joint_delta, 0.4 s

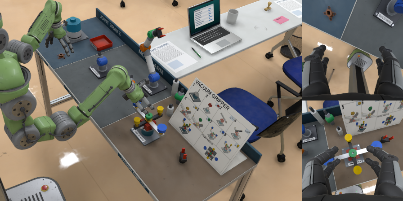R joints -9 -2 56 70 135 109 -111, 646 -152 221, 57 -8 -82, -14 -99 1, 69, tips 18 -43 147, 18 42 147, -18 43 147, -18 -43 147. L joints 38 -8 86 33 125 142 -152, 440 476 185, 3 0 -100, 53 -85 1, 126, tips 18 74 147, 18 -74 147, -18 -74 147, -18 74 147. Torso joints 739. Base. Camera -2 -1156 1400, 40 60 -70, 87 -50 7

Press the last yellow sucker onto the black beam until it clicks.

done
